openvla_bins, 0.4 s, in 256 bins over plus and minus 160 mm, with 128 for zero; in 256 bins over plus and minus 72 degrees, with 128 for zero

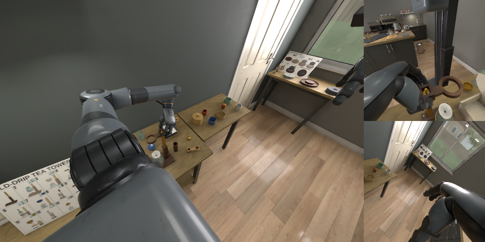R 426 -78 319, 0 70 72, 77 -46 45, 96, tips 17 -13 122, 29 106 123, 6 107 125, -18 107 121. L -112 60 700, -41 81 43, -55 -59 58, 27, tips 17 -24 123, 25 -68 124, 6 -67 124, -14 -43 56. Base. Head 50 46. Camera 1642, 0 -70 -72

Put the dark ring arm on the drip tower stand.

128 128 128 128 128 128 255 128 128 128 128 128 128 128 128 128 128 128 128 128 155 156 129 129 129 32 128 128 128 128 128 128 128 128 128 128 128 128 128 128 128 128 128
